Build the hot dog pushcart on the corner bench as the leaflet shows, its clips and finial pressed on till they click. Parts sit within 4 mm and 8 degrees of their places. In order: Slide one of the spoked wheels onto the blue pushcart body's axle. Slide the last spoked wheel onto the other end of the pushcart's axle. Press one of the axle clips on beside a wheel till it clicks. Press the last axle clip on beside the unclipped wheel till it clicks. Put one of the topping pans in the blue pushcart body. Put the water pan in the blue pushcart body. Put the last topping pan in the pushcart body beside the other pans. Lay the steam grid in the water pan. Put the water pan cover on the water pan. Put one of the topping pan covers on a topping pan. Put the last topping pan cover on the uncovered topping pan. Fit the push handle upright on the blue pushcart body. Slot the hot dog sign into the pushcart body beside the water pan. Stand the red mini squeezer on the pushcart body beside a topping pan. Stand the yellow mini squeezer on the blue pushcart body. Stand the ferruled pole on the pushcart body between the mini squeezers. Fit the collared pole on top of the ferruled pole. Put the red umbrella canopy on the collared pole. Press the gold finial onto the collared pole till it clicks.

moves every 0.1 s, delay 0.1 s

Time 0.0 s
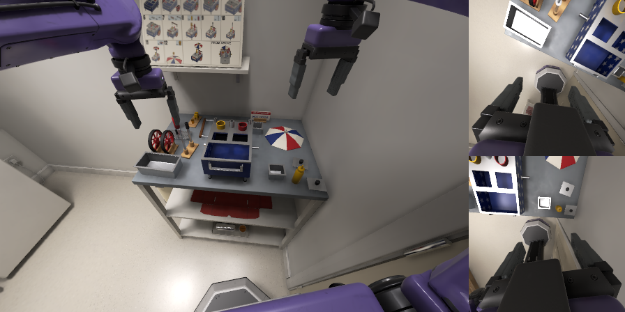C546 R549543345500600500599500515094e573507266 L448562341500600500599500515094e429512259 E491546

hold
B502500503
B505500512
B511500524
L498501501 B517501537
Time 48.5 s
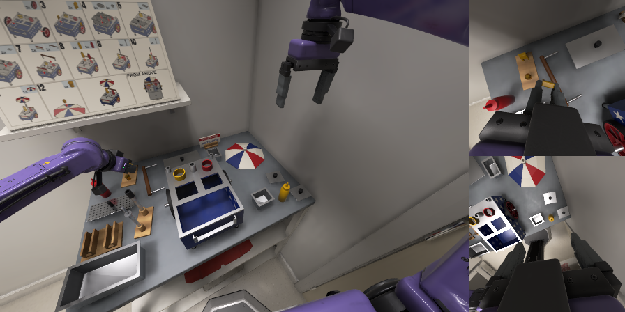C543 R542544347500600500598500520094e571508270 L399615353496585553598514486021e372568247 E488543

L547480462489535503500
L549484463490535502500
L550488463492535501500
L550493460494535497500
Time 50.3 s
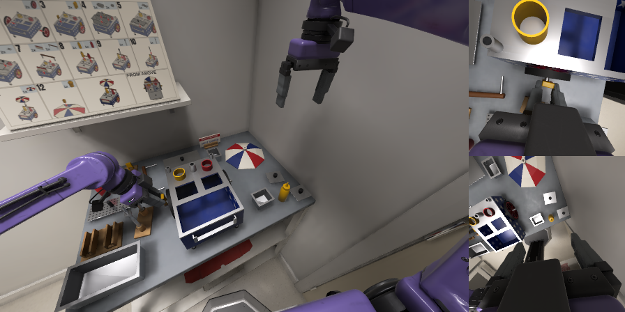C543 R542544347500600500598500520094e570508270 L439619322537591517543500410021e370570243 E488543

L502506501
L501507501
L500507500
L500507500
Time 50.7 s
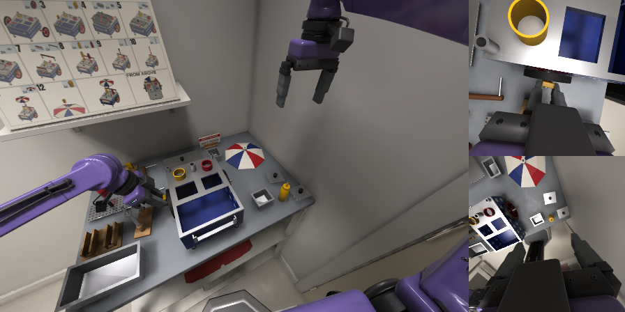C543 R542544347500600500598500520094e570508270 L439621322537591517543500410021e370571244 E488543

L500507500
L500507500
L500507500
L500509500
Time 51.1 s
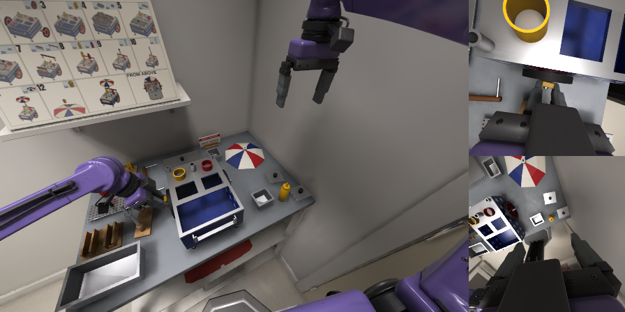C543 R542544347500600500598500520094e570508270 L439623322537591517543500410021e370571245 E488543

L500511500
L500511501
L500507501
L500509500
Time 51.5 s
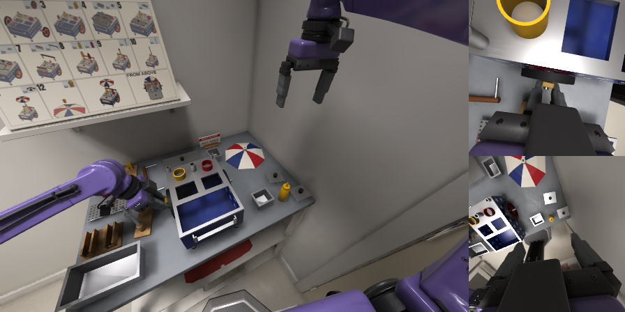C543 R542544347500600500598500520094e570508270 L440626322537591518543500410021e370572244 E488543

L500511500
hold
L500501502500500500500
L500501501499500501500
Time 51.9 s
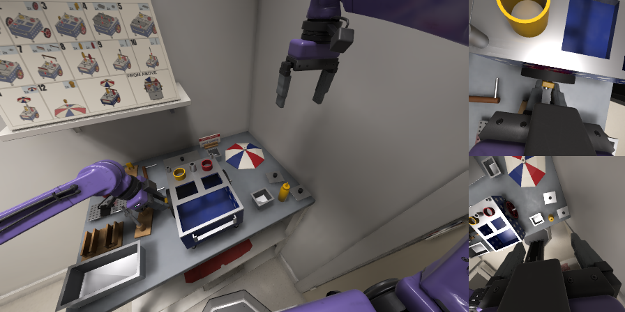C543 R542544347500600500598500520094e570508270 L439626323538591518543501409021e370572245 E488543

hold
hold
hold
hold
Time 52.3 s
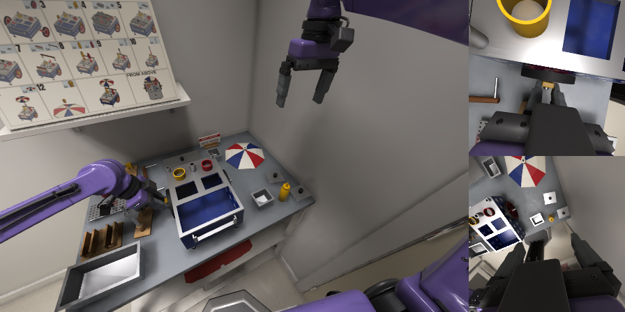C543 R542544347500600500598500520094e570508270 L439626322537591517542500409021e370572244 E488543

L501501501500500500510
L501501501500500501506
hold
hold
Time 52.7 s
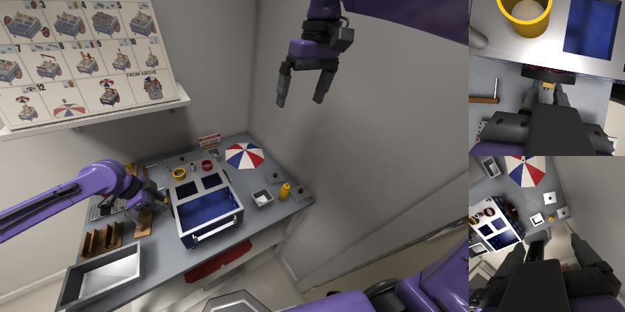C543 R542544347500600500598500520094e570508270 L440626322537591517542499409027e370572245 E488543

L499497499
L496484499501499500500
L491470502501496500500
L481463515503487500500
